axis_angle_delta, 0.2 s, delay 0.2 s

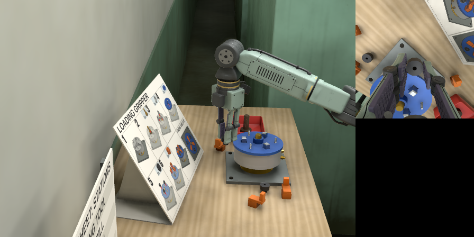R 674 357 1002, 0 1 -100, 88 -48 0, 26. Base. Camera 289 1679 1656, 34 -85 -40, -93 -38 0

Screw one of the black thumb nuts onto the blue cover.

position: -6.5 -2.5 1.9; rotation: -0.03 0.08 1.00 4.3; gripper: 1.6
base: 0.0 0.0 0.0
